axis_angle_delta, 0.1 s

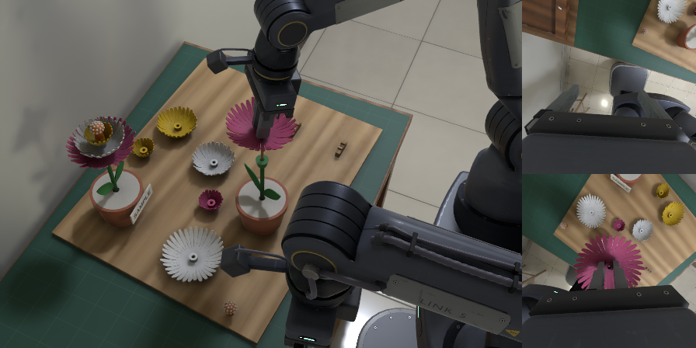R 495 -85 280, 12 7 -99, 50 -87 0, 15. L 346 281 365, 0 0 -100, 0 -100 0, 110. Base. Camera 333 591 1087, 14 -58 -80, -97 -23 0

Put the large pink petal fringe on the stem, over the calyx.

right position: -0.3 0.8 -0.3; rotation: 0.82 0.48 0.31 0.2; gripper: 1.1
left position: 0.0 0.0 0.0; rotation: 0.81 -0.58 0.00 0.1
base: 0.0 0.0 0.0
